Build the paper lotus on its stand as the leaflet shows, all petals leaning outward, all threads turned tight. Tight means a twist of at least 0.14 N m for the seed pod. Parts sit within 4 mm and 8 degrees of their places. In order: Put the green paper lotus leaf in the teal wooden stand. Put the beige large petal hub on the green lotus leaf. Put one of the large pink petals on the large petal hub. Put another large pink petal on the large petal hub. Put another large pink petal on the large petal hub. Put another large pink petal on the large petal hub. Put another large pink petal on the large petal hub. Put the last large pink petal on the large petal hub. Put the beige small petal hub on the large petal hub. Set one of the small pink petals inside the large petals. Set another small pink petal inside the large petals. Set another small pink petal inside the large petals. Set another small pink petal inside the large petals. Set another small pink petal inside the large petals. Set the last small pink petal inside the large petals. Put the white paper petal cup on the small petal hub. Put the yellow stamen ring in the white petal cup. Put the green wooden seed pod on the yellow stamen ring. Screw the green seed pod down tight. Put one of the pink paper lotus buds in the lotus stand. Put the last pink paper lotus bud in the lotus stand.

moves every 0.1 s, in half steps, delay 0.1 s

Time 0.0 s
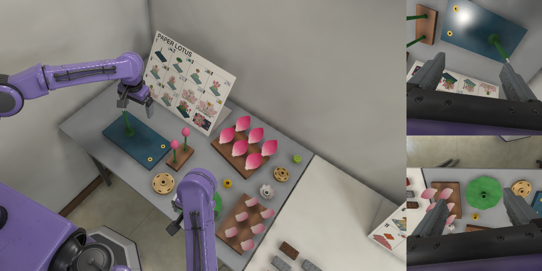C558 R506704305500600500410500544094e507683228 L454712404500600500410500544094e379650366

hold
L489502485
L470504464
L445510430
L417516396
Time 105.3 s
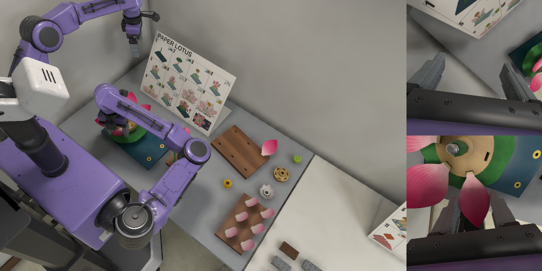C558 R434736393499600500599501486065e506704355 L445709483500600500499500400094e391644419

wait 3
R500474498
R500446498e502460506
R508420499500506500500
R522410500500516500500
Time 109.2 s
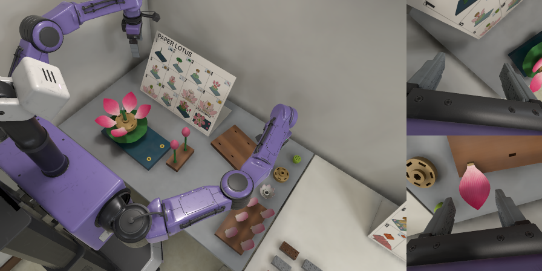C558 R589748395511599509435500576069e535689320 L445709483500600500499500400094e391644419

hold
R500500500500500500500
R500500500
R500510500
R498528502500502500500
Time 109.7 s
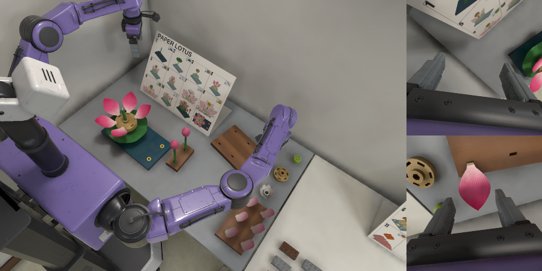C558 R589749395511599510435500576069e535689320 L445709483500600500499500400094e391644419

R500546504
R500556504e495530508
R500548502
R500532500
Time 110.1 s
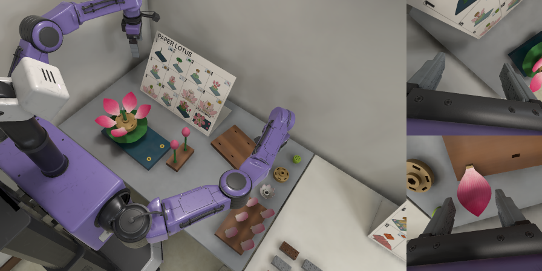C558 R589754395511599509435500576069e535691322 L445709483500600500499500400094e391644419

hold
hold
hold
R500500500500500500481
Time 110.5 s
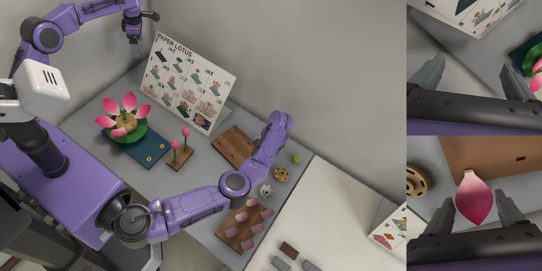C558 R589758395512599509435500576069e535694322 L445709483500600500499500400094e391645419

hold
hold
hold
hold
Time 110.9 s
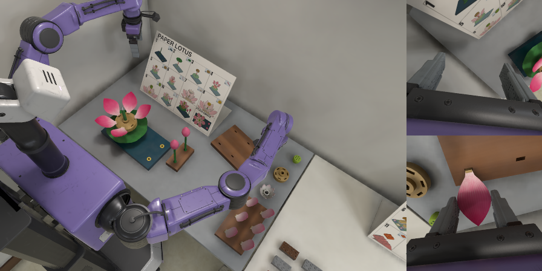C558 R589758395512599509435500576054e535694322 L445709483500600500499500400094e391645419

hold
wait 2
R500500500500500500496
R500496500500500500509
R500474500500500500509
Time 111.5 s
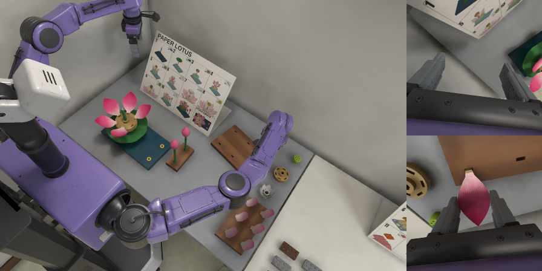C558 R589758395512599509435500576051e535694322 L445709483500600500499500400094e391645419

R498448500500496500497
R490428501500480500500
R478422500500460500500
R462430503500432500509
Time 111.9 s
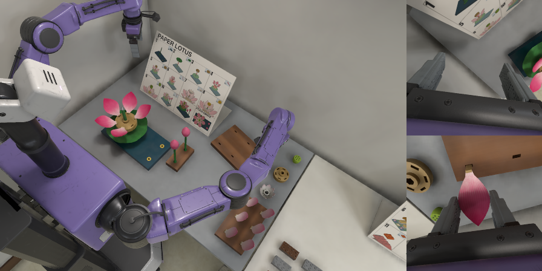C558 R589752395511599510434500575051e535691321 L445709483500600500499500400094e391645419

R452440503500412500500e513484463
R446450504500400500500e511494465
R442456504500394500500e508500468
R440460504500392502500e505500480
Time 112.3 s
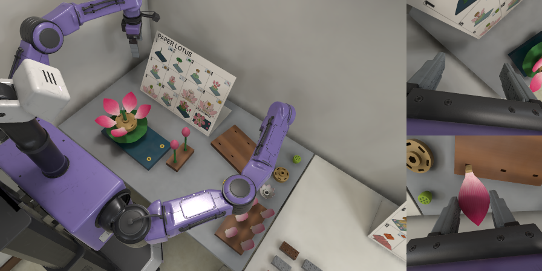C558 R582742396507599514410500543051e537688315 L445709483500600500499500400094e391645419

R438464504500392502500e503502484
R436466503500392502500
R436470501500392502500
R436470501500392500500
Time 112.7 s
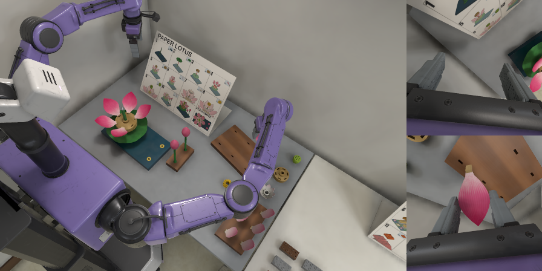C558 R573736396498599515401500487051e538688312 L445709483500600500499500400094e391644419

R434470501500390502500
R432470501500390502500e497502510
R430470501500390502500e497504516
R430472499500392502500e497502516
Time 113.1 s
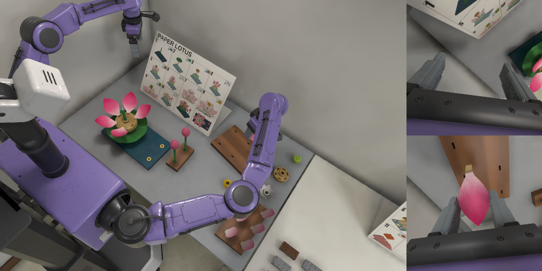C558 R563732397489599512424500434051e538687313 L445709483500600500499500400094e391644419

R430474499500392500500e495500514
R430472499500392500500e495496518
R426474499500392500500e494500522
R426472499498392502500e492498526
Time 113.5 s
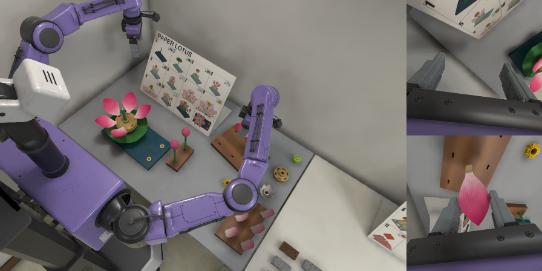C558 R552728397484599504473500404051e537687315 L445709483500600500499500400094e391645419

R424474499498392502500e492498526
R422474499498392502500e490496523
R420474500500392500500e490494523
R418474500500392500500e490490525 Le498502498
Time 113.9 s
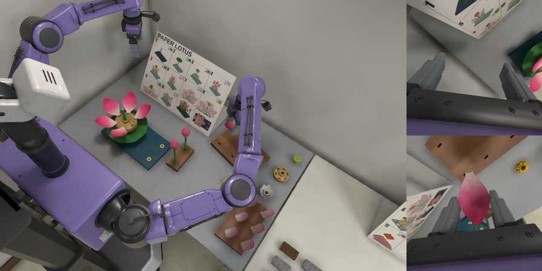C558 R541723396484599494530500405051e536687318 L445709483500600500499500400094e391644419

R416474500498392500500e488474525
R412474500498392500500e488468521
R408476502498392500500e484458527
R404474503498392502500e482462529
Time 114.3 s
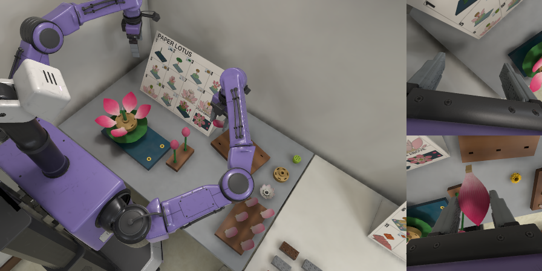C558 R528720396490599487578499437051e534684322 L445709483500600500499500400094e391645419

R397474505498392502500e480460527
R389476504498392502500e478468535
R379476506500392500500e473466538
R365478507500392500500e466474550
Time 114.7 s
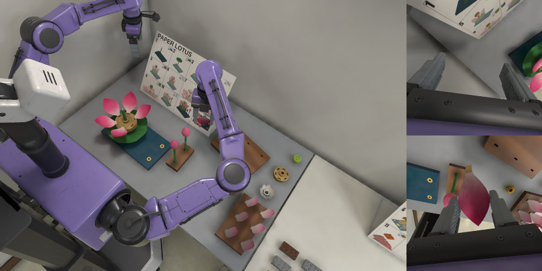C558 R512716397499598483599499490051e532678326 L445709483500600500499500400094e391645419

R353478508500392500500e458472557
R337484509498398500500e447472566
R327490510498406500500e439482576
R319506509500424500500
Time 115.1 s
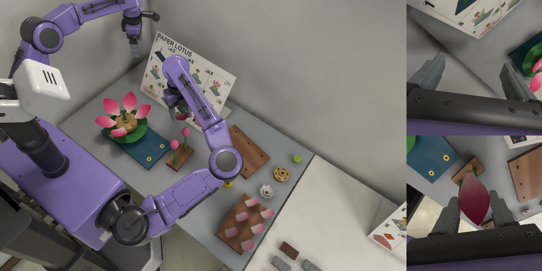C558 R491713398509598485589499546051e526674334 L445709483500600500499500400094e391645419

R319522509500440502500
R339550507500460502500
R367572507500476502500
R410588504
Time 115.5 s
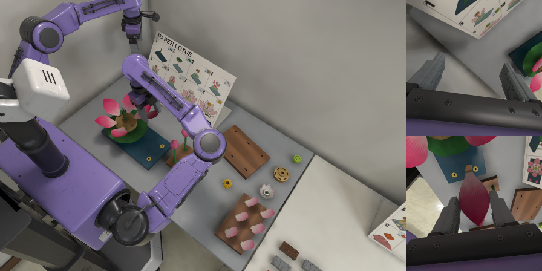C558 R464715400515598488566499575051e514674347 L445709483500600500499500400094e391644419

R450588502e480568529
R478564500e495558514
R494538500e502536504
Re502514500
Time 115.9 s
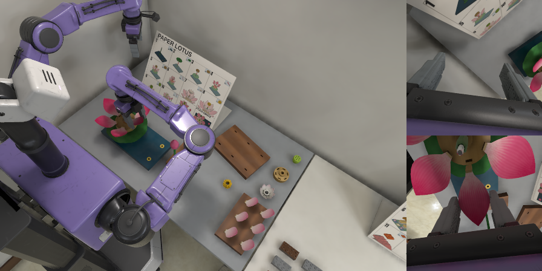C558 R452727400515598489562500578051e509683354 L445709483500600500499500400094e391645419

hold
R500500500
hold
hold
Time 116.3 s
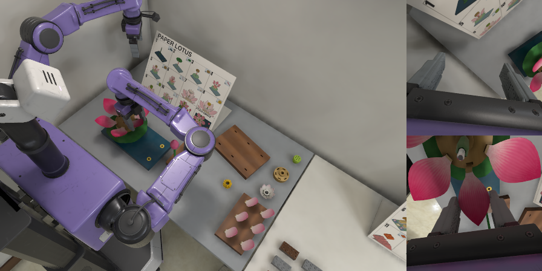C558 R452729400514598489562499578051e509684354 L445709483500600500499500400094e391645419

R502504500
R502508500498502500500
R502512500
R502514500
R500516500
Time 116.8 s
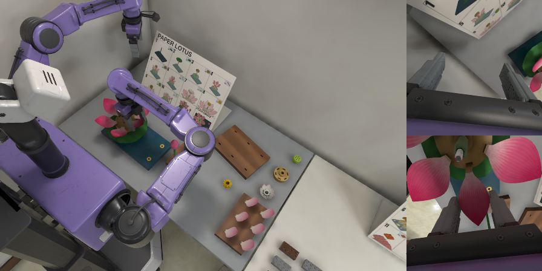C558 R452730400514598488563500578051e509685354 L445709483500600500499500400094e391645419

R500518500
R500520500
R500522500
R500520500
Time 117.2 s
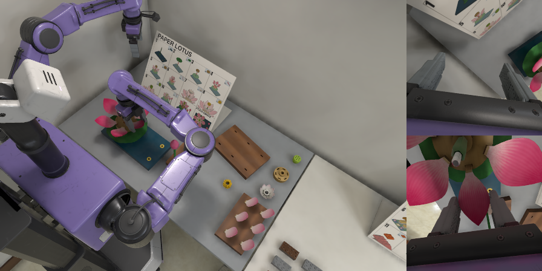C558 R452733400514598488563500578051e509686354 L445709483500600500499500400094e391645419

R498516500
hold
hold
hold
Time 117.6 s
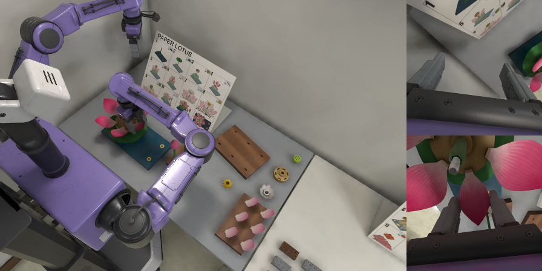C558 R452736400514598488563500578051e509688354 L445709483500600500499500400094e391645419

R500500500
hold
hold
R500500500498500500515
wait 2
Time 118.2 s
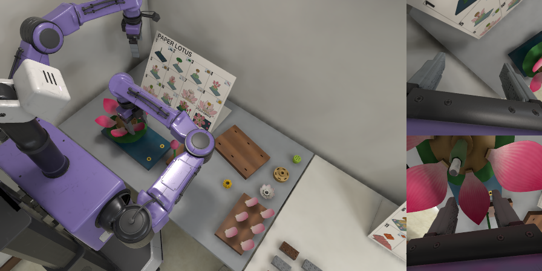C558 R452736400514598488563500578066e509689354 L445709483500600500499500400094e391645419

hold
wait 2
R500474500
R502446500e498462498
R506412498502502500500e501438492
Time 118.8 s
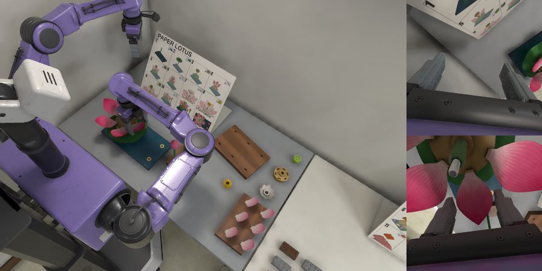C558 R452735400514598487563501578066e509688354 L445709483500600500499500400094e391645419

R518394495502506500500e507424482
R551390488502518502500e529418460
R590398478502532502500e553424436
R630422469504548504500e578448411
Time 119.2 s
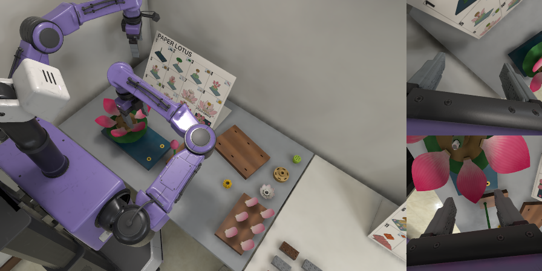C558 R454721400514598488565500576066e510678352 L445709483500600500499500400094e391644419

R657450461504558504500
R674478456504564504500
R680498454504566502512
R683514457504568502500e577522381
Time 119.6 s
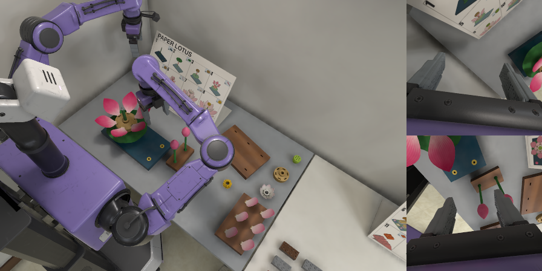C558 R476711395508599487583501556066e523671337 L445709483500600500499500400094e391644419

R683526457506568500500e566534382
R683536457506568500500e556542388
R681542457506566500500e543540395
R681548457506566500500e535546404
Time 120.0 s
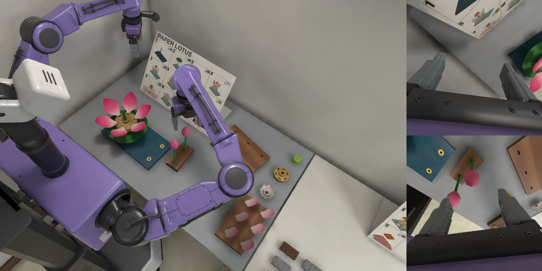C558 R503713389502599489597501523078e534675319 L445709483500600500499500400094e391645419

R679552456504566498500
R679556458504566498500
R677562458504564496500
R677566458506564496500
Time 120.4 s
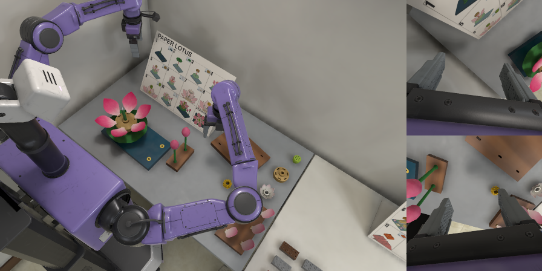C558 R531721383498600491599501488078e539682305 L445709483500600500499500400094e391644419

R675570458506562496500e507538462
R675574460506562494500e504538474
R673580460504562494500e503538492
R669586462504560494500e502536506
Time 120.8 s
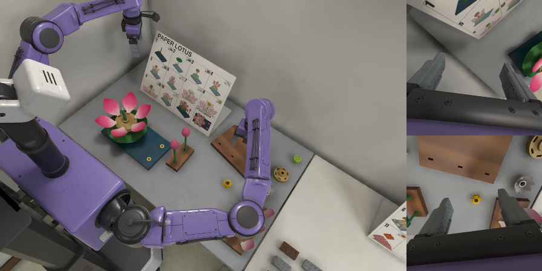C558 R558731377496600495590501456078e540687298 L445709483500600500499500400094e391645419

R665592461504560494500e498538524
R659600463504556494500
R647606466502552494500
R616604472502542494500
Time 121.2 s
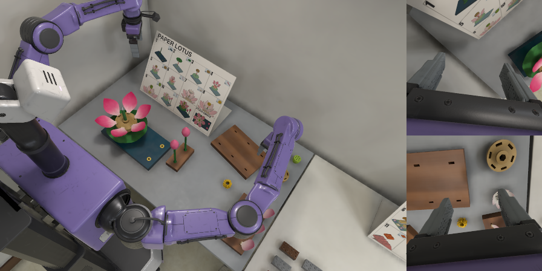C558 R583744371497600499571501430078e540693301 L445709483500600500499500400094e391645419

R580592480500530494500
R545564489
R520536495
hold
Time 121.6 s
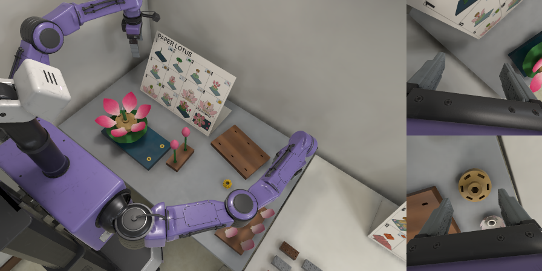C558 R598758367499600500556501417078e538697310 L445709483500600500499500400094e391645419

hold
hold
hold
R502516504 Le500488500
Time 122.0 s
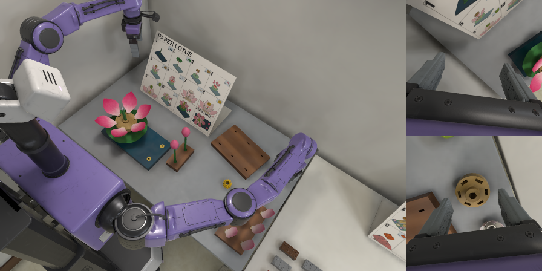C558 R599760367500600500556500417078e538698311 L445709483500600500499500400094e391645419

R504530506502500500500
R504544506
R502546504
R502536502
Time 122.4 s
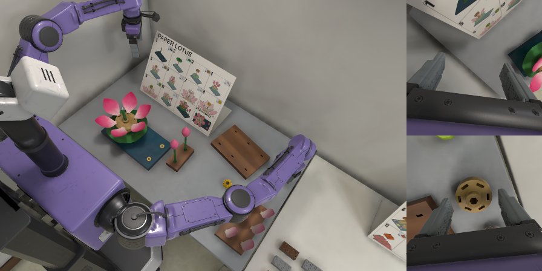C558 R600765368499600500556501417078e537699313 L445709483500600500500500400094e391643419

hold
hold
hold
hold
R500500500500500498495
